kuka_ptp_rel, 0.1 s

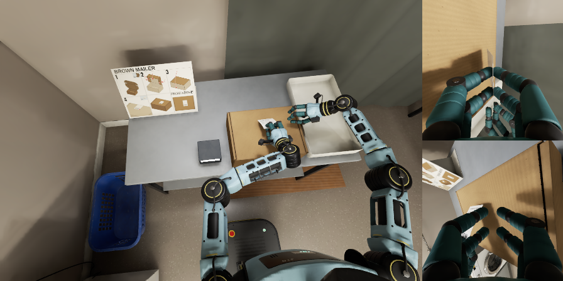R joints 84 32 -83 42 -55 70 -70, 671 -191 216, 22 66 -72, -22 -68 -70, 12, tips 18 -14 131, 19 14 131, -19 14 131, -19 -14 131. L joints 73 1 -78 80 18 -82 -105, 620 -74 236, 82 0 -57, 57 0 82, 0, tips 19 6 130, 19 -5 130, -19 -4 130, -19 7 130. Torso joints 721. Base. Camera 257 218 1060, 37 -1 -93, -10 -99 -3

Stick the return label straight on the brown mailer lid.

R: PTP_REL {A1 -0.13, A2 -0.54, A3 -0.10, A4 0.32, A5 -0.21, A6 -0.67, A7 0.60}
R: GRIP(12.2)
L: PTP_REL {A1 -0.86, A2 0.15, A3 -0.73, A4 0.27, A5 -0.80, A6 0.26, A7 0.84}
